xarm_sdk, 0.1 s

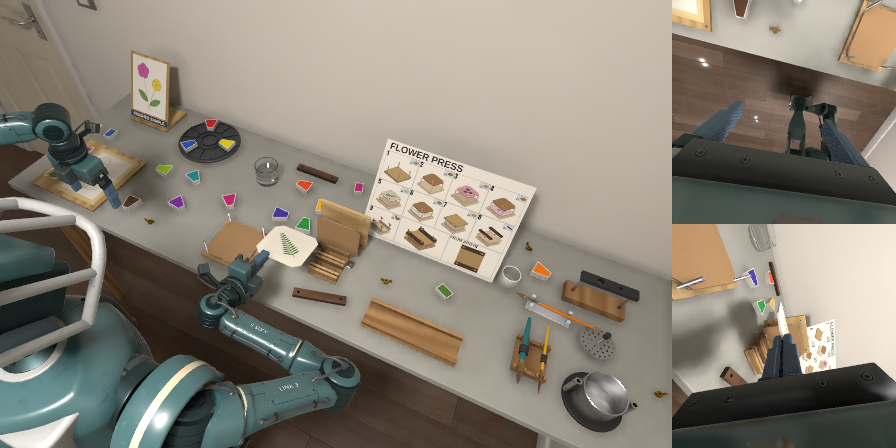R 467 -106 161, 97 0 -26, 26 0 97, 2. L 372 284 289, 0 0 -100, 0 -100 0, 110. Base. Camera -8 -487 1046, 58 23 -78, 42 -91 4
right.set_servo_cartesian([467.2, -106.4, 160.6, 105.1, 0.2, 90.0])
right.set_gripper_position(13)
left.set_servo_cartesian([372.5, 283.6, 289.4, -179.9, 0.0, 0.1])
left.set_gripper_position(850)
base.move(0.0, 0.0, 0.0)

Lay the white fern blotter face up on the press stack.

right.set_servo_cartesian([466.9, -105.9, 160.9, 105.1, 0.3, 89.9])
right.set_gripper_position(5)
left.set_servo_cartesian([371.9, 284.0, 289.4, -180.0, 0.0, 0.1])
base.move(7.9, 25.8, 0.1)
